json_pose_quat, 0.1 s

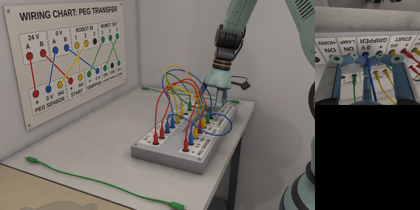R 289 -298 62, 14 18 -97, 55 80 23, 8, tips 0 -13 131, 10 5 131, -10 5 131. Base. Camera 139 612 436, 33 -87 -36, -94 -35 -1
{"arm": {"position": [0.289, -0.298, 0.062], "rotation": [0.039, 0.295, 0.949, 0.107], "gripper": 0.008, "thumb": [0.000, -0.013, 0.131], "index": [0.010, 0.005, 0.131], "middle": [-0.010, 0.005, 0.131]}, "base": [0.000, 0.000, 0.000]}

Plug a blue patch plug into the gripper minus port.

{"arm": {"position": [0.289, -0.298, 0.060], "gripper": 0.000, "thumb": [0.000, 0.001, 0.122], "index": [-0.006, -0.004, 0.116], "middle": [0.006, -0.004, 0.116]}}
